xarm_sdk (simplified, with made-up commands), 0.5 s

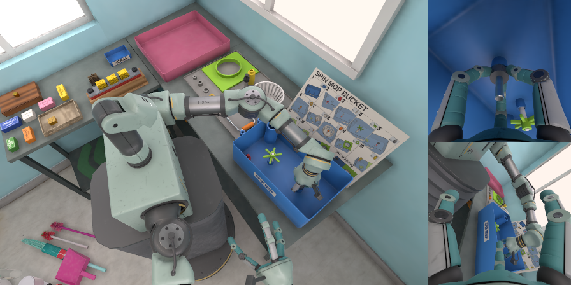R 263 -251 291, -1 100 -7, 93 4 38, 142, tips 0 -82 147, 71 41 147, -71 41 147. L 530 -115 54, 0 1 -100, -92 -40 0, 26, tips 0 21 146, 16 -14 146, -19 -6 146. Base. Camera 161 -353 984, 10 50 -86, 95 -31 -8
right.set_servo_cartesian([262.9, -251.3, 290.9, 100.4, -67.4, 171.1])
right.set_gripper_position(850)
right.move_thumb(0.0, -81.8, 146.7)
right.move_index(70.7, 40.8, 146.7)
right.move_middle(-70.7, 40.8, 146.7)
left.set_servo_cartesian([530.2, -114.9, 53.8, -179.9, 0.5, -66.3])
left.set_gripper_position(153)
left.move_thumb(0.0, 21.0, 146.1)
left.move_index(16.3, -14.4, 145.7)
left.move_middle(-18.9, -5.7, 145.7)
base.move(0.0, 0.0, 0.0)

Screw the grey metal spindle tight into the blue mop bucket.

right.set_servo_cartesian([263.1, -251.5, 290.8, 100.6, -67.4, 171.0])
left.set_servo_cartesian([531.3, -116.0, 71.4, -179.9, 0.4, -66.5])
left.set_gripper_position(232)
left.move_thumb(0.0, 28.6, 146.6)
left.move_index(22.4, -17.4, 146.4)
left.move_middle(-25.5, -11.1, 146.3)
base.move(0.0, -0.1, 0.0)
